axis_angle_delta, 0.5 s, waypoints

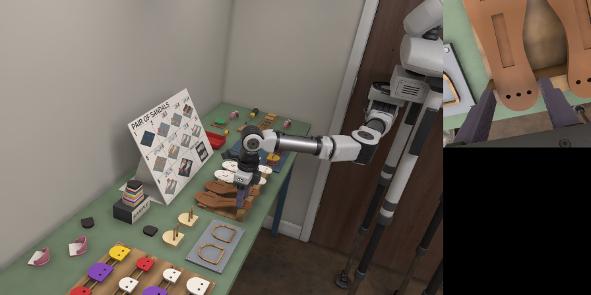R 608 539 63, -1 -1 -100, 0 -100 1, 52. Base. Camera 373 1486 761, 29 -83 -47, -92 -38 11

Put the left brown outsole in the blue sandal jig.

position: 0.1 0.0 -1.2; rotation: 0.53 -0.79 0.32 0.1; gripper: 4.1
